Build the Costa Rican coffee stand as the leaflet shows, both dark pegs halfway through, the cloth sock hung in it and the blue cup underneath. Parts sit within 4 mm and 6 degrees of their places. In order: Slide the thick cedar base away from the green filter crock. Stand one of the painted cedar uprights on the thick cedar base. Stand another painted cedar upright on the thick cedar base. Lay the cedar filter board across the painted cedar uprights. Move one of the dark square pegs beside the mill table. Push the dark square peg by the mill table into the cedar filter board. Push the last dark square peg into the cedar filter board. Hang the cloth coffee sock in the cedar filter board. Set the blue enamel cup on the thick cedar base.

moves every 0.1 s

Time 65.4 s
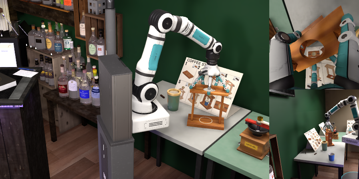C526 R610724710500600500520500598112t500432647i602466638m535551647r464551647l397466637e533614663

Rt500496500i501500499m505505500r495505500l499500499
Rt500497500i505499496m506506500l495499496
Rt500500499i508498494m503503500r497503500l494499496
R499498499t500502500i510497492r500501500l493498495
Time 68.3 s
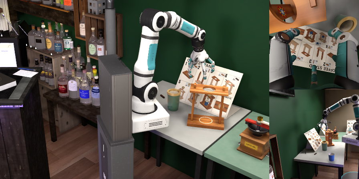C526 R599711743519596520476484596127t500427647i567479647m541557647r459557647l434478647e523612661

R471517547505480492500t500506500i489503500m494492500r506492500l511504500
R468519545504481494500t500507500i489503500m494492500r506492500l511504500
R466521543503481496500t500508500i489503500m494492500r506492500l511503500
R464523540501481497500t500508500i489503500m494491500r506491500l511503500
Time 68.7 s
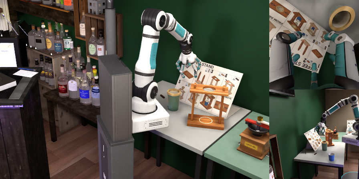C526 R585719763520593530448484584105t500436647i554482647m535548647r466548647l447483647e524613667

R463526538499482497500t500508500i489504500m494491500r506491500l511504500
R463529536498483498500t500508500i489504500m493491500r506491500l511504500
R462531534497483499500t500508500i489504500m493491500r507491500l512504500
R463534531496483500500t500509500i489504500m493490500r507490500l512504500
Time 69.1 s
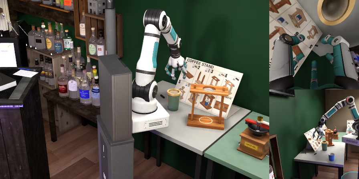C526 R568732779515594530428489568082t500446647i542487647m527537647r473537647l460487647e526616679

R464537529495484501500t500510499i488504499m493490499r507490499l512504499
R466540526495485501500t500511499i488504499m493490499r507490499l511504499
R468543524495486501500t500511500i493502500m493490500r507490500l505501500
R471546521495487501500t500512500i495501500m497496500r503496500l504501500
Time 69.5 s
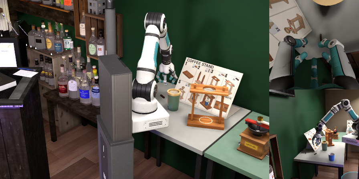C526 R554751790508597524415494552054t500459647i530490647m519526647r481526647l471491646e527624696

R476548518495489501500t500511500i496501500m497496500r503496500l503501500
R485542513496493501500t500511500r502497500
R492532508498496500500t500507498i488504496m491488495r509488495l512504496
R497516503t500501500i499500500m499499500r501499500l501500500
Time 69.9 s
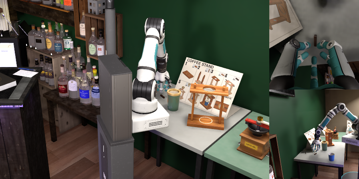C526 R548768796505598519410496543035t500471646i523493645m514519645r486519645l478493645e528635711

R499504499t500501501l498499501
Rt500508497i492503496m495493496r505493496l508502496
Rt500519491i478507487m486481487r514481487l522507487
Rt500500501i503499501m502502501r498502501l497499501
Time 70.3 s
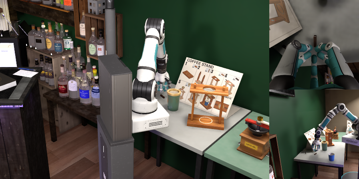C526 R548768795505598520410496543012t500483641i511496639m507510639r493510639l489496639e528635711

Rt500493504
hold
hold
Rt500499500
